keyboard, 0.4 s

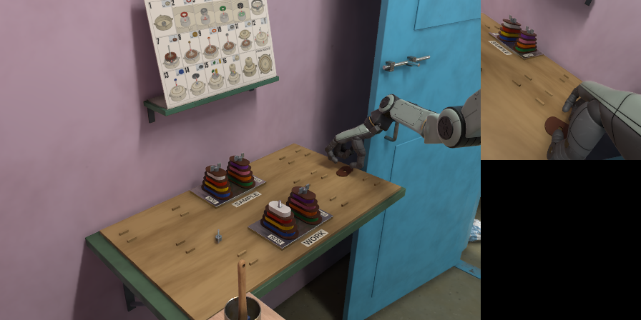R 345 737 1358, -9 99 -13, -79 0 62, 27, tips 22 24 129, 22 88 130, 8 53 90, -13 48 80. Base. Camera 777, -1 46 89, 100 2 0

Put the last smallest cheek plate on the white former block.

> f23 x1
